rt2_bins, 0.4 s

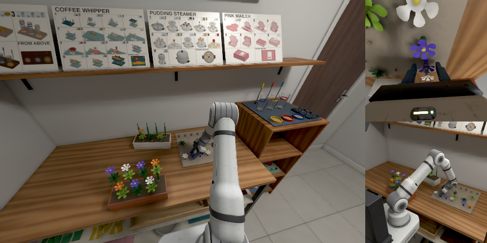R 595 -74 41, 0 49 -87, -100 1 0, 49. Base. Camera 10 131 765, 81 -18 -56, -21 -98 0

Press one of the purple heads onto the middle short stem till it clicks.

0 127 128 127 128 128 128 252 128 128 128
